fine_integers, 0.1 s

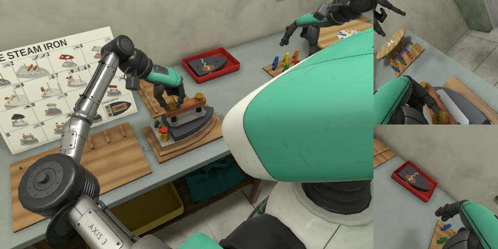R 380 -419 242, 1 -1 -100, 98 -20 1, 96, tips 15 -12 123, 24 106 124, 6 106 125, -10 40 66, -21 39 59. L 520 -51 150, -2 -5 -100, 42 91 -6, 10, tips 18 -30 124, 16 -63 125, 6 -45 62, -11 -43 56, -22 -41 51. Base. Camera 73 240 655, 53 -40 -75, -63 -78 -2
38037,-41871,24234,24317,19771,20,9600,1476,-1232,12260,2381,10613,12410,603,10643,12538,-974,3986,6590,-2114,3871,5936,51969,-5138,14960,-6711,-30620,895,961,1833,-2982,12396,1603,-6337,12507,631,-4549,6233,-1056,-4285,5594,-2223,-4138,5086,0,0,0

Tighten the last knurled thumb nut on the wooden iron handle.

38079,-41911,24206,24322,19773,19,9600,1544,-1300,12277,2376,10610,12411,600,10657,12536,-980,3989,6584,-2091,3860,5934,51917,-5237,14833,-6730,-30553,829,0,1312,-4498,11897,1823,-4841,12049,628,-4555,6231,-1076,-4307,5575,-2186,-4135,5076,1,7,2
